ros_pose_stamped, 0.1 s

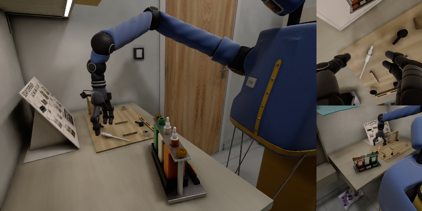R 824 -136 70, -1 3 -100, -26 -96 -2, 93, tips 0 -64 177, 15 54 178, -15 50 177. Base. Camera 701 615 401, -17 -93 -31, -98 18 0
pose: {position: {x: 0.8239, y: -0.1363, z: 0.0702}, orientation: {x: -0.991, y: 0.133, z: 0.005, w: 0.013}}
gripper: {position: 0.0931}
thumb: {thumb_x: 0.0000, thumb_y: -0.0639, thumb_z: 0.1766}
index: {index_x: 0.0152, index_y: 0.0537, index_z: 0.1781}
middle: {middle_x: -0.0152, middle_y: 0.0499, middle_z: 0.1774}
base: {forward: 0.0000, left: 0.0000, turn_left: 0.000}

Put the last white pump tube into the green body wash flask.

pose: {position: {x: 0.8324, y: -0.1393, z: 0.0656}, orientation: {x: -0.997, y: 0.072, z: 0.005, w: 0.007}}
gripper: {position: 0.0748}
thumb: {thumb_x: 0.0000, thumb_y: -0.0549, thumb_z: 0.1766}
index: {index_x: 0.0152, index_y: 0.0417, index_z: 0.1711}
middle: {middle_x: -0.0152, middle_y: 0.0379, middle_z: 0.1654}
base: {forward: 0.0001, left: 0.0000, turn_left: 0.000}
